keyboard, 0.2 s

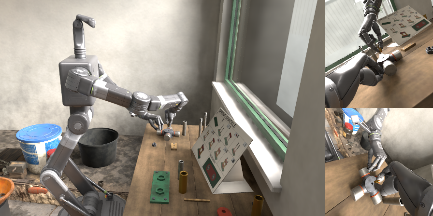R 59 648 1548, -1 100 1, -43 -1 90, 1, tips 15 36 124, 16 60 125, 6 45 63, -10 43 56, -22 42 51. L 0 715 1600, 46 83 -32, -83 53 19, 0, tips 14 -40 123, 23 -49 125, 6 -49 125, -10 -41 60, -21 -40 54. Base. Camera 739, 1 33 94, 100 -3 0

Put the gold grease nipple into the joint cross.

R> a1 f6 w4 q3 x1
